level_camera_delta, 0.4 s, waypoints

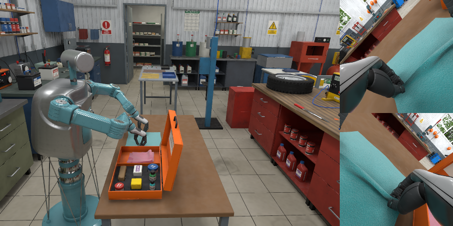R -175 764 1458, 2 100 0, 100 -2 2, 1, tips 16 32 124, 21 46 124, 4 50 125. L -181 764 1668, 1 100 0, -100 1 -2, 0, tips 15 -36 125, 21 -48 125, 4 -49 126. Base. Camera 1580, 1 34 94, 100 -3 0

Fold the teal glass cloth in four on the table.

R495471500500500500499t501516495i498489495m500495497 L495471500t502478492i499512495m500506498
